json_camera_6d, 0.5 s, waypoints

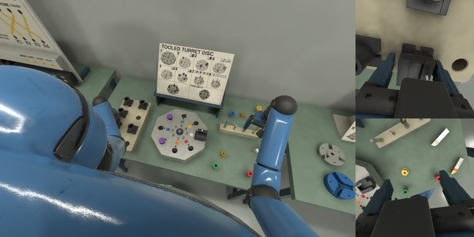R 373 55 749, 3 44 90, 88 41 -23, 94. L -396 38 1003, 0 52 85, -25 83 -51, 75. Base. Head 28 58. Camera 1742, 0 -53 -85
{"right": {"position": [0.373, 0.055, 0.749], "rotation": [0.474, -0.798, 0.373, 0.880, 0.414, -0.234], "gripper": 0.094}, "left": {"position": [-0.396, 0.038, 1.003], "rotation": [0.969, 0.210, -0.128, -0.246, 0.826, -0.508], "gripper": 0.075}, "base": [0.000, 0.000, 0.000], "head": [0.497, 1.016]}

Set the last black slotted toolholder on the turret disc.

{"right": {"position": [0.373, 0.055, 0.749], "rotation": [0.474, -0.798, 0.372, 0.880, 0.414, -0.234], "gripper": 0.094}, "left": {"position": [-0.396, 0.030, 0.991], "rotation": [0.969, 0.210, -0.128, -0.246, 0.826, -0.507], "gripper": 0.049}, "base": [0.000, 0.000, 0.000], "head": [0.497, 1.016]}
